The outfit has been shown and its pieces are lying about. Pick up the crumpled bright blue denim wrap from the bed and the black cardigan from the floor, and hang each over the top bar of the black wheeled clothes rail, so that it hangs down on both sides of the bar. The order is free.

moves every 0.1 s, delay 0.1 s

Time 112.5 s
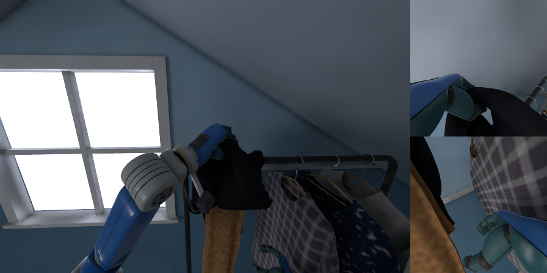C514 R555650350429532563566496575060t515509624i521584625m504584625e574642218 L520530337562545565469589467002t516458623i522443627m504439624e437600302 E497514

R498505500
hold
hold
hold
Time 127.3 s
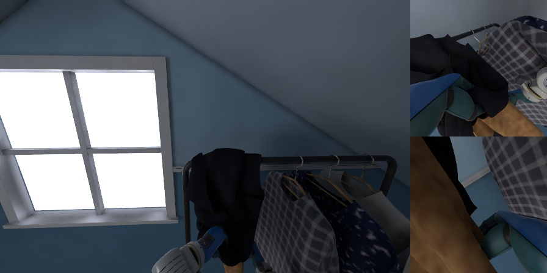C514 R536658370418527551553500585019t516531624i521564626m504565625e583640245 L517621340533585542447553434002t516459623i522443627m504441623e422631268 E497514

Rt500497500i500502500m500502500
R503498497
R507500496500502500500
R514502496500503500500t500501500
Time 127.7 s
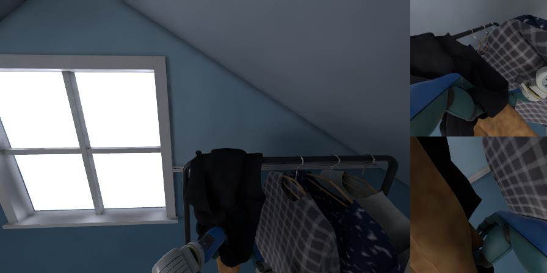C514 R536658370418527551553500585038t515520624i521573625m504573625e583640244 L517621339533585541446553434002t516459623i522443627m504441623e422631268 E497514

R518504495500504500500
R523504494500505499500
R524504492500506499500
R523504487500506499500
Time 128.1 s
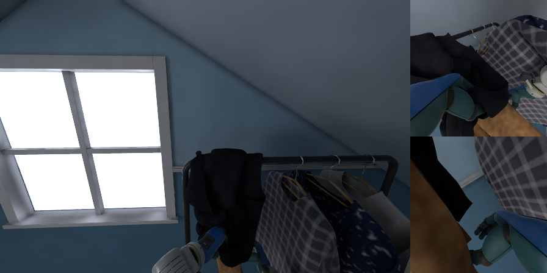C514 R545660368422527556558500581037t515521624i521573625m504573625e583640239 L517621339533585541446553434002t516459623i522443627m504441623e422631268 E497514

R521503481499506499500
R518503473498506498500
R515502467498506497500
R511501462498505497500
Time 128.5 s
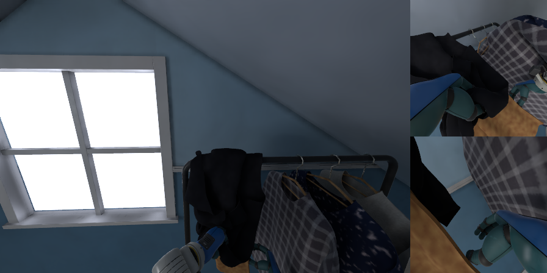C514 R553662360427530562565500576037t515521624i521573625m504573625e580642227 L517621339533585541446553434002t516459623i522443627m504441623e422631268 E497514

R508501461497505497500
R506500465497504497500
R504500472498503498500
R502499482499502498500
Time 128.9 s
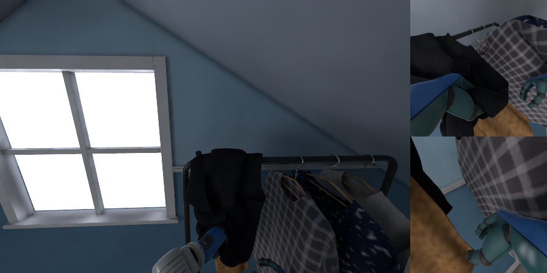C514 R557663346433536565570500572037t515521624i521573625m504573625e574641214 L517621339533585541446553434002t516459623i522443627m504441623e422631268 E497514

R501500492
hold
R500499499
hold
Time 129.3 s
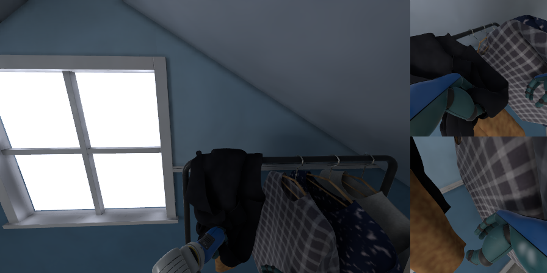C514 R557663343434537566571499571037t515521624i521573625m504573625e572641211 L517621339533585541446553434002t516459623i522443627m504441623e422631268 E497514

hold
Lm500507497
Lt502479489i498520491m500501499
L500500499t500505500i499496499m500488502
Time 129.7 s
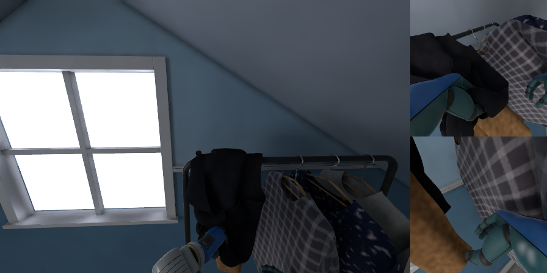C514 R557663343434537566570499571037t515521624i521573625m504573625e572641211 L517621339533585541446553434002t516459623i522443627m504441623e422631268 E497514

Lt498527501i497477499m500482502
Lt498530501i494474499m500480502
Lt499531500i496476498m500482501
Lt500524499i498489499m500485500
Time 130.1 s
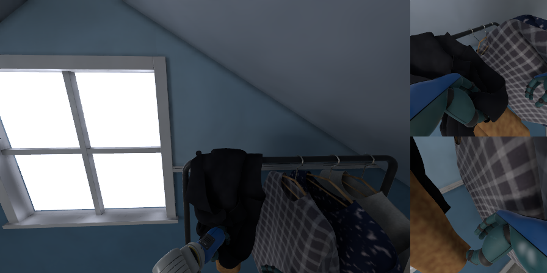C514 R557663343434537566570499571037t515521624i521573625m504573625e572641211 L517622339533585541446553434036t515476624i522426626m504425625e422631268 E497514

Lt500511499i500497500m500493500
Lt500499500i501500500m500499499
Lt500485500i501506500m500505499
Lt500495501i500502500m500503500
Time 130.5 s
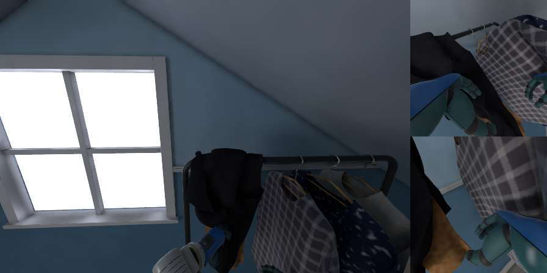C514 R557663343434537566570499571037t515521624i521573625m504573625e572641211 L517622339533585541446553434068t515497624i521415625m504413625e422631268 E497514

Lt500492500i500506500m500503500
Lt500502500i500499500
Lt500501500m500501500
Lt500502500i500497500
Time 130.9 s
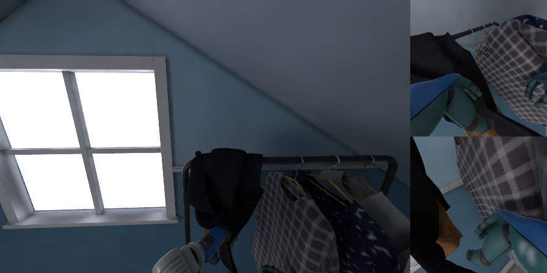C514 R557663343434537566570499571037t515521624i521573625m504573625e572641211 L517622339533585541446553434055t515488624i521419625m504417625e422631268 E497514

hold
L499499500
L499499501
hold
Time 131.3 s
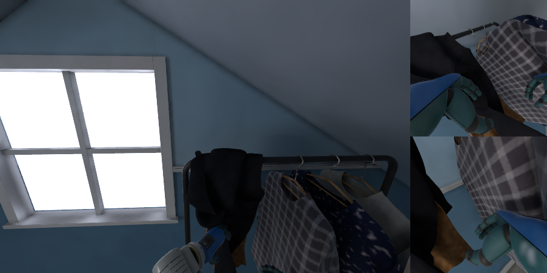C514 R557663343434537566570499571037t515521624i521573625m504573625e572641211 L517622339533585541446553434057t515489624i521417625m504417625e422631268 E497514

hold
hold
hold
L497500493500499500500
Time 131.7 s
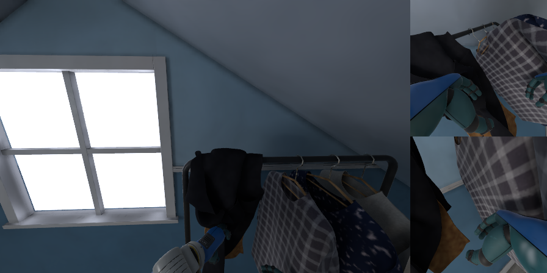C514 R557663343434537566570499571037t515521624i521573625m504573625e572641211 L517622340533585541446553434057t515489624i521417625m504417625e422631269 E497514

L494502487
L491505481499498501500
L489506477498497501500
L487508474497496502500
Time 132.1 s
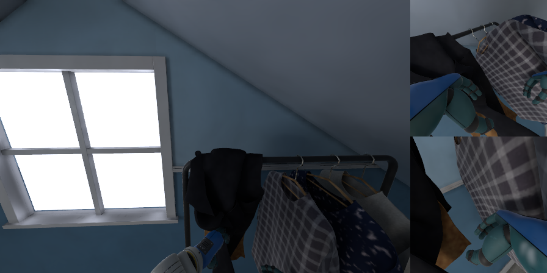C514 R557663343434537566570499571037t515521624i521573625m504573625e572641211 L514623335532586541447552433057t515489624i521417625m504417625e420633263 E497514

L485511472497495502500
L484516472496493503500
L483521472494492504500e495508470
L483525473493490504500e497508470
